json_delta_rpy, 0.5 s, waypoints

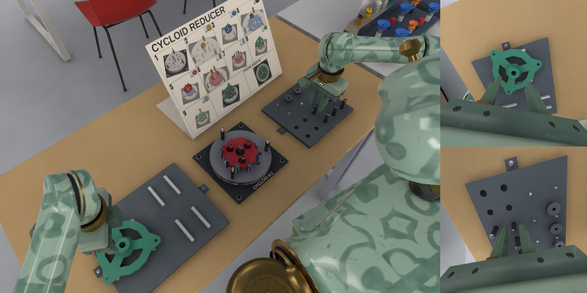R 475 -236 54, 0 0 -100, 98 22 0, 23. L 357 430 116, 1 0 -100, 96 -30 1, 50. Base. Camera 66 308 754, 50 -25 -83, -48 -88 -2

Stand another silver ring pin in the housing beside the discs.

{"right": {"position": {"x": 0.0, "y": 0.5, "z": -5.1}, "grip": 0.07}, "left": {"position": {"x": 0.0, "y": 0.1, "z": 0.0}}, "base": {"forward": 0.1, "left": 0.2, "turn_left": 0.0}}
